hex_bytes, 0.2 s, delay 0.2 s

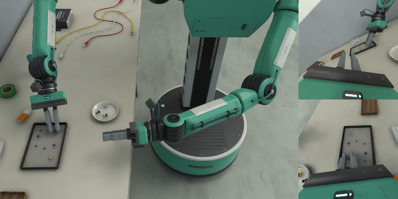R -327 802 586, 16 70 -70, -97 -1 -23, 12. L -132 735 506, -99 0 -14, -11 64 76, 18. Camera 830, 0 75 67, 100 0 0

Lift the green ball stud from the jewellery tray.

7E07F67FA7A3801882E48800800800800800800D72
